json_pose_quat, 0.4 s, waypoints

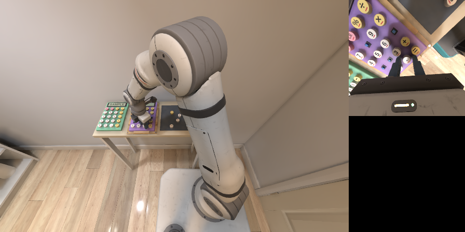R 384 334 46, 1 1 -100, -67 -74 -1, 28. Camera -1 153 628, 62 2 -79, 3 -100 0
{"arm": {"position": [0.384, 0.334, 0.046], "rotation": [0.005, -0.933, 0.360, -0.002], "gripper": 0.028}}

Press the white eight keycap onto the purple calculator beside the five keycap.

{"arm": {"position": [0.384, 0.332, 0.062], "rotation": [0.004, -0.933, 0.360, -0.001]}}
